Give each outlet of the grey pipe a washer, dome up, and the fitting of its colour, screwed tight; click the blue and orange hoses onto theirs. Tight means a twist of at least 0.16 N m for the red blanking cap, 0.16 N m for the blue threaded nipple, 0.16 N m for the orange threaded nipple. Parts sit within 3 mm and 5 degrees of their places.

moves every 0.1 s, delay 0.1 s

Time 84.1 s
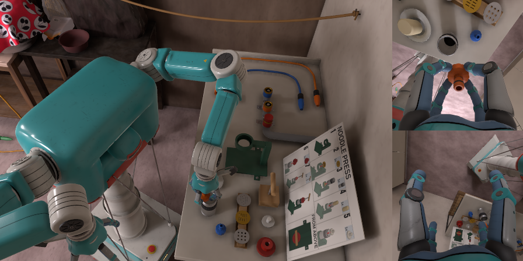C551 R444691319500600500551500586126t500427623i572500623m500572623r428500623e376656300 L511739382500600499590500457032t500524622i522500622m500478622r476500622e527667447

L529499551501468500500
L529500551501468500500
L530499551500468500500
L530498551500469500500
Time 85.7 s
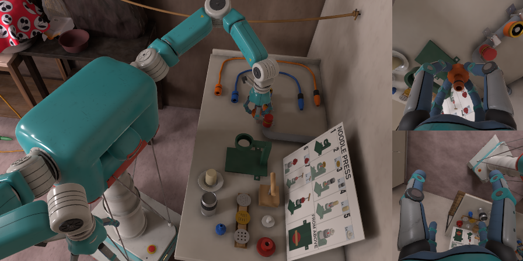C551 R444690319500600500551500586126t500427623i572500623m500572623r428500623e376656300 L563739471500600500508500600032t500524622i522500622m500478622r476500622e523665526

L529499551500468500500i481501491m499519491r520501490
L529499550500468500500i481501491m499519491r520501490
L529499549500469500500i481501491m498519491r520501490
L527501545500471500500i481501491m498519491r520501490
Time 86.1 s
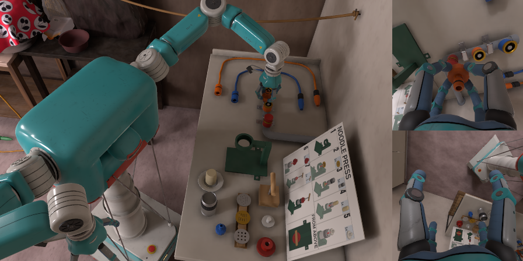C551 R444690319500600500551500586126t500427623i572500623m500572623r428500623e376656300 L576739494500600500461500592032t500524622i522500622m500478622r476500622e518669534

L518509531500477500500i481502491m498519491r520501490
L509515517501483500500i481502491m498519491r520502490
L503510506501491500500i481502491m498519491r520502490
L501502501i481502491m498519491r520502490
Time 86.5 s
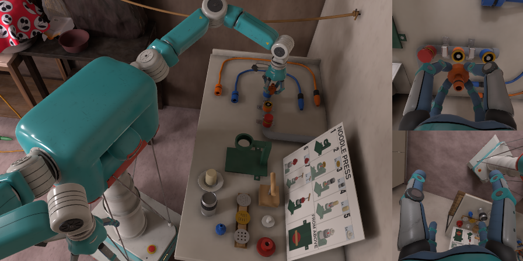C551 R444690319500600500551500586126t500427623i572500623m500572623r428500623e376656300 L583744505499600500434499575032t500524622i522500622m500478622r476500622e519671534

L500499500500500499500i481502491m498519491r520502490
Li481502491m498519491r520502490
Li481502491m498519491r520502490
L499500499i481502491m498519491r520502490
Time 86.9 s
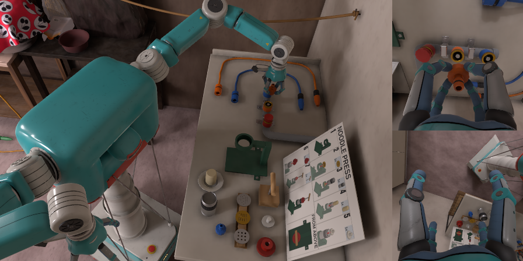C551 R444690319500600500551500586126t500427623i572500623m500572623r428500623e376656300 L583744506500600500433500575032t500524622i522500622m500478622r476500622e519671534

L499508499500497500500i481502491m498519491r520502490e502497496
L500518499500494500500i481502491m498519491r520502490e505500494
L501525499i481502491m498519491r520502490
L500529500i481502491m498519491r520502490
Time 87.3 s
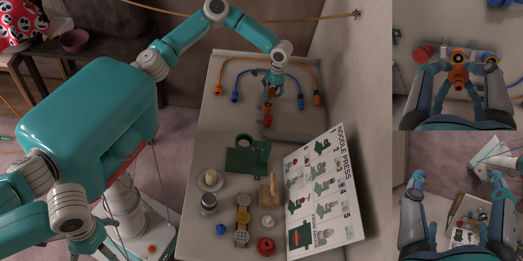C551 R444690319500600500551500586126t500427623i572500623m500572623r428500623e376656300 L583750505500600500430500571032t500524622i522500622m500478622r476500622e520671533

L499524500499500500500i481502491m498519491r520502490
L499516500i481502491m498519491r520502490
L500512500i481502491m498519491r520502490
L500510500i481502491m498519491r520502490
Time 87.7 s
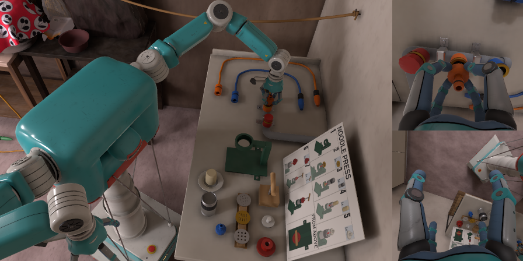C551 R444690319500600500551500586126t500427623i572500623m500572623r428500623e376656300 L583760505500600500429500571032t500524622i522500622m500478622r476500622e523674531

Li481502491m498519491r520502490
Li482502491m498518492r520502491
Li482502491m498518492r520502491
Li482502491m498518492r520502491
L500500500500501500500t500486494i482503492m498518492r520502491
L500500499500508500500i482503492m498518492r520503491
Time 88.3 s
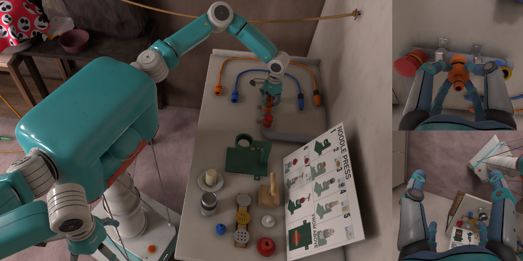C551 R444690319500600500551500586126t500427623i572500623m500572623r428500623e376656300 L583762505500600500430500571032t500524622i522500622m500478622r476500622e524675530

L500500499500516500500i482503492m498518492r520503491
L499500500500528499500i482503492m498518492r520503491
L499501500500539499500i482503492m498518492r520503491
L499501500500549500500i482503492m498518492r520503491
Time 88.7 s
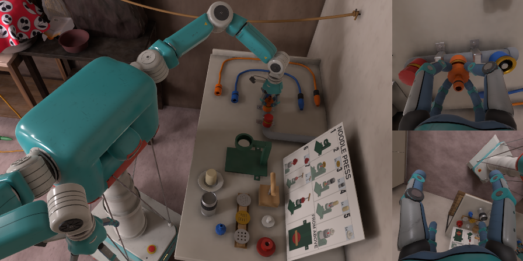C551 R444690319500600500551500586126t500427623i572500623m500572623r428500623e376656300 L583762505500600500455500589032t500524622i522500622m500478622r476500622e523675531

L499500500500556500500i482503492m498518492r520503491
L499500500500559500500i482503492m498518492r520503491e500500500
L499500501500559499500i482503492m498518492r520503491
L499500501500559499500i482503492m498518492r520503491
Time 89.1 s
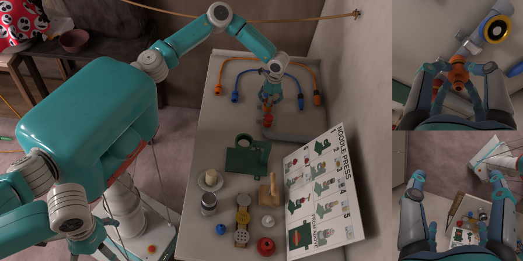C551 R444690319500600500551500586126t500427623i572500623m500572623r428500623e376656300 L583762505500600500534500594032t500524622i522500622m500478622r476500622e523676531

L499500501500560500500i482503492m498518492r520503491
L499501501500560500500i482503492m498518492r521503491
L500500501500559499500i482503492m497518492r521503491
L500500501500559499500i482503492m497518492r521503491
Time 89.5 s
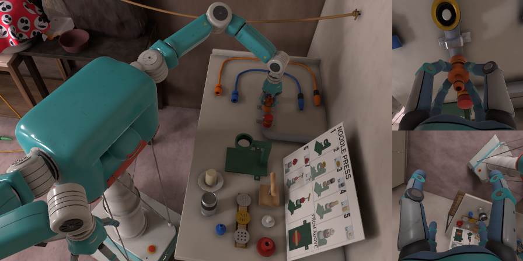C551 R444690319500600500551500586126t500427623i572500623m500572623r428500623e376656300 L583762506500600500594500534032t500524622i522500622m500478622r476500622e523677532

L500500501501559500500i482503492m497518492r521503490e501501499
L500500501501560500500i482503492m497518492r521503490
L501500501500559500500i482503492m497518492r521503490
L501500501500560499500i482503492m497518492r521503490
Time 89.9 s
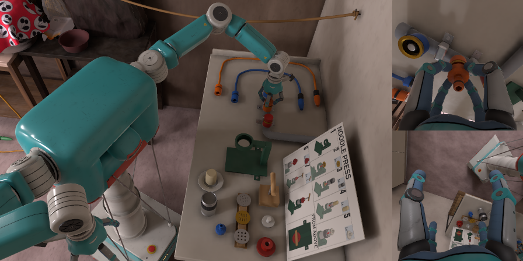C551 R444690319500600500551500586126t500427623i572500623m500572623r428500623e376656300 L583762506500600500587500450032t500524622i522500622m500478622r476500622e523678533

L501500501500560499500i482503492m497518492r520503491e501500499
L501500501500559499500i482503492m497518492r521503490
L501500500501560499500i482503492m497517492r521503490
L501500500501560499500i482503492m497518493r520503491
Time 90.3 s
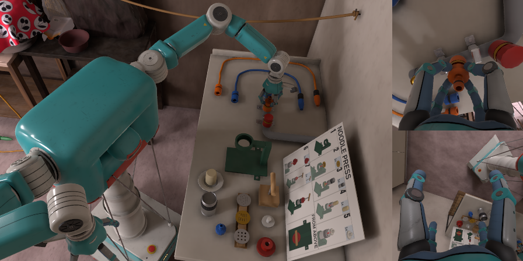C551 R444690319500600500551500586126t500427623i572500623m500572623r428500623e376656300 L583762506500600500517500401032t500524622i522500622m500478622r476500622e523678533

L501500500500560500500i482503492m497517493r520503491
L501500500500559500500i482503492m497517493r520503491
L501500500500559499500i482503492m497517492r521503490e501500499
L501500500500559499500i482503492m497517492r520503491
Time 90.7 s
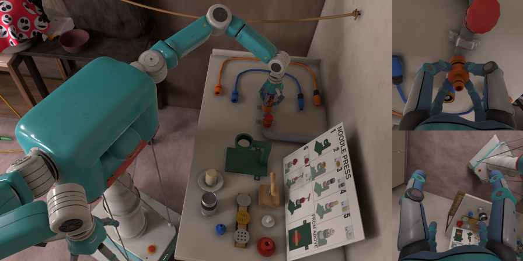C551 R443690319500600500551500586126t500427623i572500623m500572623r428500623e376656300 L583762505500600500435500424032t500524622i522500622m500478622r476500622e523680533

L500500499500560499500i482503492m497517492r521503490
L500500499500560499500i482503492m497517492r521503490
L500500499500556499500i482504492m497517493r521503491
L500500500500535500500i482504492m497517492r520503490
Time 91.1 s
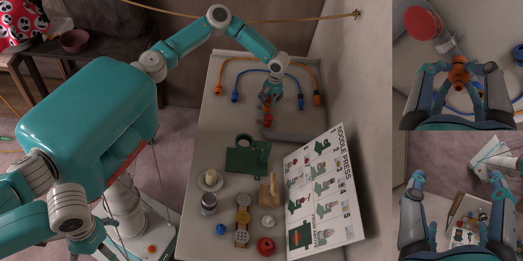C551 R444690319500600500551500586126t500427623i572500623m500572623r428500623e376656300 L583762505500600500400500502032t500524622i522500622m500478622r476500622e523680533

L500500500500513500500i482504492m497517493r520503491
Li482504492m497517492r521503490
Li482504492m497517493r521504491
Lt500489495i486503494m498513494r516503493
L500500500500499500500t500496498i495501498m499505498r506501498
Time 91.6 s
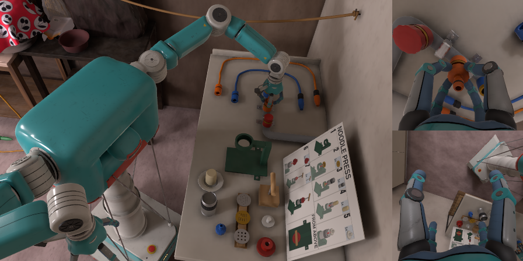C551 R444690319500600500551500586126t500427623i572500623m500572623r428500623e376656300 L583762505500600500403500522032t500524622i522500622m500478623r476500622e523681534

L500499500t500501500i501500500m500499500r499500500
L500499501500498500500t500502500i502500500m500498500r498500500
L500498501500496500500t500503500i503500500m500497500r497500500
L499498501500487500500t500503500i503500500m500496500r497500500
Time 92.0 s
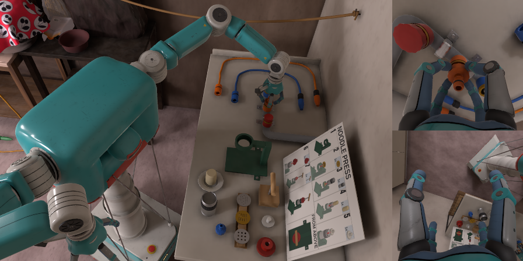C551 R444690319500600500551500586126t500427623i572500623m500572623r428500623e376656300 L583762505500600500402500520037t500526622i524500623m500476623r474500622e523681534

L499497501500476500500i503500500m500497500
L499498501500461500500i504500500m500495500r498500500e500497499
L500498501500450500500t500501500i504500500r498500500
L500498500500446500500t500502500
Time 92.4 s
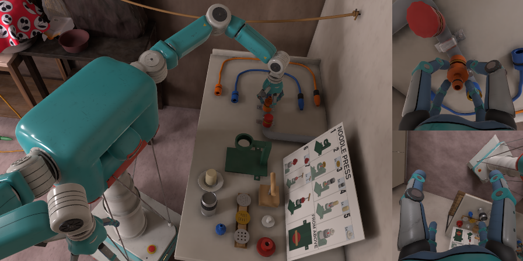C551 R444690319500600500551500586126t500427623i572500623m500572623r428500623e376656300 L583762505500600500403500475044t500529622i528500623m500472623r471500622e522680534

L499499500500445500500t500502501
L499499500499444500500r499500501
L500499501499444500500e501497498
L500499501500444501500
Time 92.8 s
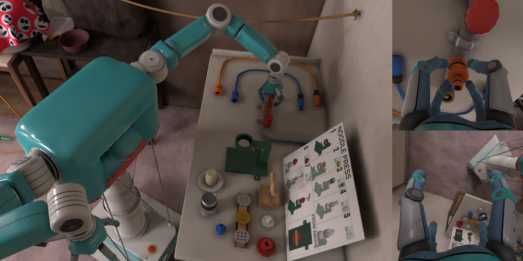C551 R444690319500600500551500586126t500427623i572500623m500572623r428500623e376656300 L583762505500600500452500412048t500531623i530500623m500470623r470500623e522680534

L499498500500444501500
L499499500500444500500
L499499500500445500500
L499499500499444500500e501497498
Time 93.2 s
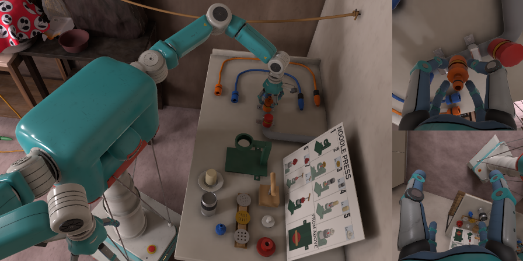C551 R444690319500600500551500586126t500427623i572500623m500572623r428500623e376656300 L583762505500600500533500406048t500531623i530500623m500470623r469500623e523679533

L500499500499444500500
L500498500500444500500
L499498501500444501500
L499499501500444501500
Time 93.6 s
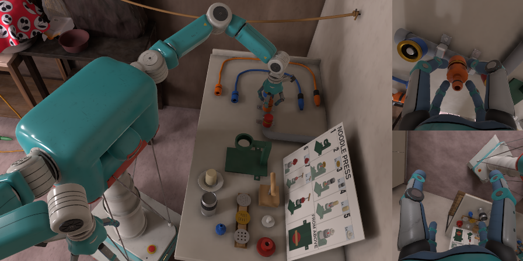C551 R444690319500600500551500586126t500427623i572500623m500572623r428500623e376656300 L583762505500600500592500462048t500531623i530500623m500470623r469500623e523678533

L500499500500445500500
L500499500500445500500e501496497
L499499500499445501500
L499498500499444500500
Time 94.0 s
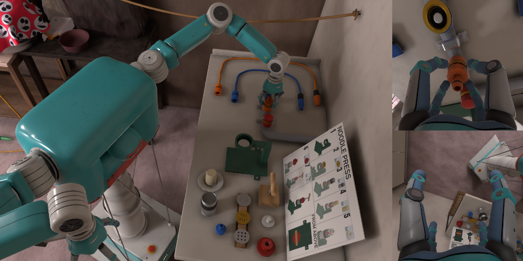C551 R444690319500600500551500586126t500427623i572500623m500572623r428500623e376656300 L583762506500600500591500542048t500531623i530500623m500470623r469500623e523677532

L500499501500444500500
L500499500500444501500
L500499500500448501500
L499498500500467500500
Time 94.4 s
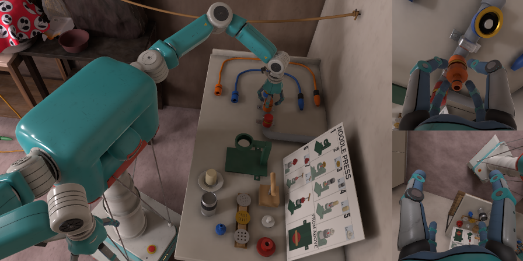C551 R444690319500600500551500586126t500427623i572500623m500572623r428500623e376656300 L583762505500600500530500595048t500531623i530500623m500470623r469500623e523677532

hold
L499499501500498500500
hold
Lt500496500i497500501m500503501r505500500
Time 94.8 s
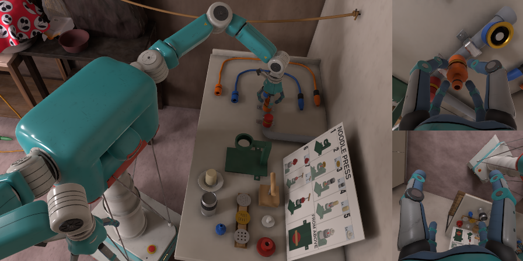C551 R444690319500600500551500586126t500427623i572500623m500572623r428500623e376656300 L583762506500600500511500599048t500531623i530500623m500470623r469500623e523676532

L500499500500501500500t500495500i496500501m500504501r506500500
L499499500500502500500t500495500i495500500m500505500r506500500
L499499500500503500500t500495500i494500500m500506500r506500500
L500498501500503500500t500495500i494500500m500506500r506500500
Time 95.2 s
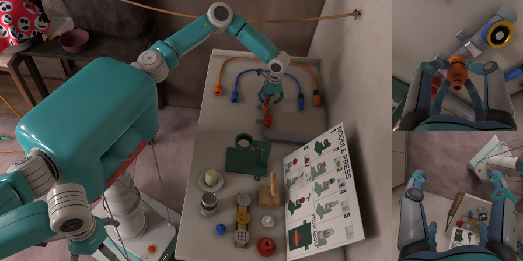C551 R444690319500600500551500586126t500427623i572500623m500572623r428500623e376656300 L583762505500600500513500599039t500526623i526500623m500474623r475500623e523677531

L500498501500504500500t500495500i494500500m500506500r501500500
L499499500500507500500t500497499i494500498m500505498r506500498e500496498
L499499500500516500500t500491496i486500494m500514494r514500494
L500499500500526499500t500487494i480500490m500520490r521500490
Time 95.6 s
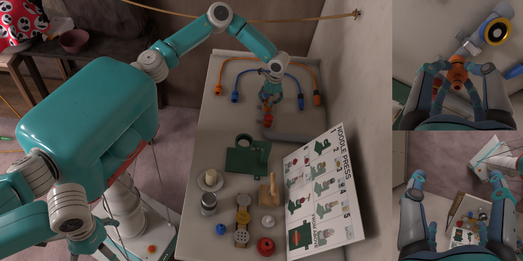C551 R444690319500600500551500586126t500427623i572500623m500572623r428500623e376656300 L583762505500600500522500598034t500524624i524500624m500476624r476500624e523676531

L500499500500538499500t500487494m500519491
L500498500500549500500
L500498500500555500500t500487494m500519491
L500498500500556499500i480500490r520500490
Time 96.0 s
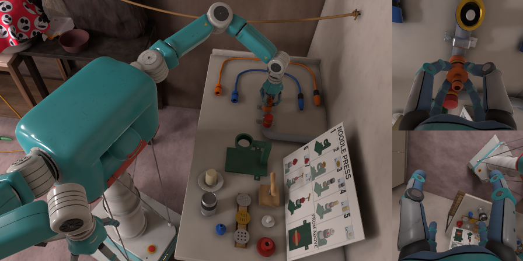C551 R444690319500600500551500586126t500427623i572500623m500572623r428500623e376656300 L583762505499600500575500567032t500523623i523500623m500477623r478500623e523677531

L500498501500555499500
L500498501500555499500m500520490r521500490
L500498501500555499500t500486494i479500490m500521490e500499500
L500498501500555499500t500486493i479500489r522500489
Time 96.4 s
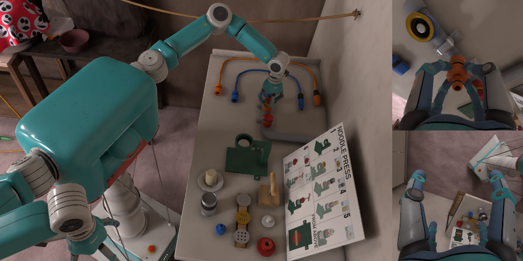C551 R444690319500600500551500586126t500427623i572500623m500572623r428500623e376656300 L583762505500600500600500490032t500523623i523500623m500477623r477500623e523678533

L500498501500555499500
L500498501500555499500
L500498501501556499500
L500498501501555499500
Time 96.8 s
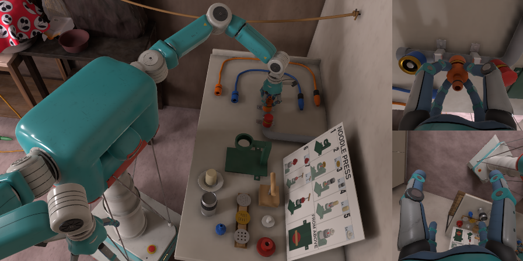C551 R444690319500600500551500586126t500427623i572500623m500572623r428500623e376656300 L583762505500600500561500421032t500523623i523500623m500477623r477500623e523678533

L500498501500556500500
L500498501500555500500e501500499
L500498501500555499500
L500498501500555499500
